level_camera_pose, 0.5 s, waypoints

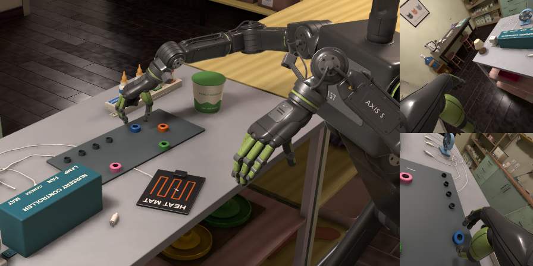R -157 932 1765, -1 100 0, -99 -1 -11, 43, tips 15 18 124, 24 76 125, 7 76 125, -10 40 66, -22 40 59. L 147 654 1060, 0 100 0, 90 0 43, 96, tips 15 12 123, 21 -106 124, 4 -106 125, -13 -107 122, -28 -104 102. Base. Camera 1840, 2 48 88, 100 -4 0
R461733691499600500401499489043t500500500i500500500m500500500r500500500l500500500 L537664515500600500590500543096t500500500i500500500m500500500r500500500l500500500 B500500500

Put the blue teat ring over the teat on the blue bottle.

R461733692499600500401499489044i500501500l501500499
